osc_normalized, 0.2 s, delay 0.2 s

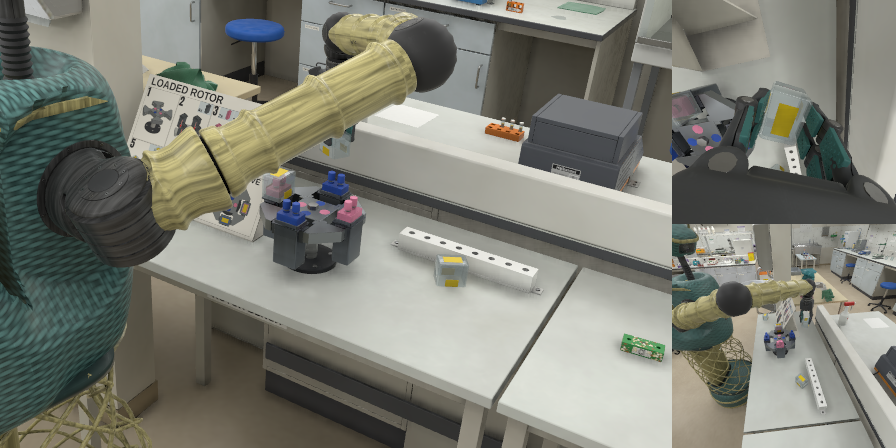R 789 -6 219, 1 0 -100, 96 -28 1, 46. Base. Camera -518 -1110 881, 68 56 -46, 66 -74 7

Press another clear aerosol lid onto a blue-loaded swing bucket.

[-0.157, -0.146, 0.058, -0.007, 0.010, 0.206, 0.33, 0.000, 0.000, 0.000]
